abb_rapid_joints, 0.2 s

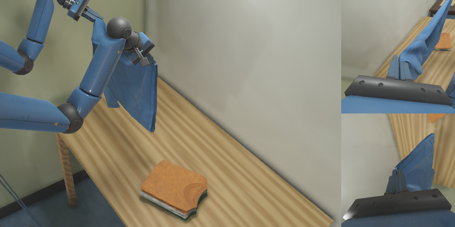R joints -17 47 99 3 -106 -78, 693 -17 1347, 60 24 -77, -78 -4 -62, 3. L joints 32 35 110 50 -102 119, 627 361 1346, 74 -42 -53, -66 -61 -43, 6. Torso joints 834. Base. Camera 222 -1012 2016, 38 67 -64, 89 -45 6
T_ROB_R: MoveAbsJ [-16.8,46.9,98.8,3.4,-105.7,-78.3], vmax, fine, tool0;
T_ROB_R: g_MoveTo 2.6;
T_ROB_L: MoveAbsJ [32.1,35.2,110.3,50.0,-101.9,118.7], vmax, fine, tool0;
T_ROB_L: g_MoveTo 6.3;
Set_torso [834.2];
Set_base [0.0,0.0,0.0];

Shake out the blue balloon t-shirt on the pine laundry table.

T_ROB_R: MoveAbsJ [-17.1,37.5,103.4,3.2,-100.9,-78.4], vmax, fine, tool0;
T_ROB_R: g_MoveTo 3.1;
T_ROB_L: MoveAbsJ [33.1,25.9,112.5,49.8,-97.7,112.9], vmax, fine, tool0;
T_ROB_L: g_MoveTo 4.9;
Set_base [-0.1,0.0,0.0];
